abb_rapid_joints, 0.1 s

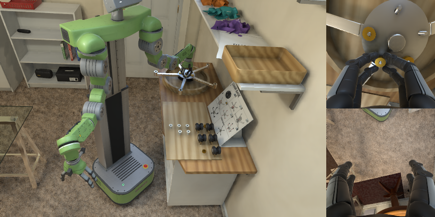R joints 52 -21 79 53 123 144 39, 325 -510 976, 0 0 -100, 86 52 0, 126, tips 18 -74 147, 18 74 147, -18 74 147, -18 -74 147. L joints 98 30 20 45 141 117 -75, 9 737 877, 0 0 -100, 48 88 0, 9, tips 18 12 147, 18 -12 147, -18 -12 147, -18 12 146. Torso joints 780. Base. Camera 985 -735 1978, -48 59 -65, 73 68 7
T_ROB_R: MoveAbsJ [52.0,-21.4,79.3,53.1,122.6,144.4,39.5], vmax, fine, tool0;
T_ROB_R: g_MoveTo 126.1;
T_ROB_R: Set_thumb [18.4,-73.8,146.7];
T_ROB_R: Set_index [18.4,73.7,146.7];
T_ROB_R: Set_middle [-18.4,73.7,146.7];
T_ROB_R: Set_ring [-18.4,-73.7,146.7];
T_ROB_L: MoveAbsJ [97.6,30.2,19.5,45.1,141.3,116.6,-75.2], vmax, fine, tool0;
T_ROB_L: g_MoveTo 8.7;
T_ROB_L: Set_thumb [18.3,12.4,146.6];
T_ROB_L: Set_index [18.4,-12.4,146.5];
T_ROB_L: Set_middle [-18.4,-12.4,146.8];
T_ROB_L: Set_ring [-18.4,12.2,146.4];
Set_torso [779.8];
Set_base [0.0,0.0,0.0];

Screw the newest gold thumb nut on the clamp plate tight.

T_ROB_L: MoveAbsJ [97.6,31.0,17.1,47.3,140.9,117.3,-47.9], vmax, fine, tool0;
T_ROB_L: g_MoveTo 8.6;
T_ROB_L: Set_thumb [18.3,12.2,146.5];
T_ROB_L: Set_index [18.4,-12.2,146.5];
T_ROB_L: Set_middle [-18.4,-12.5,146.7];
T_ROB_L: Set_ring [-18.4,12.0,146.4];
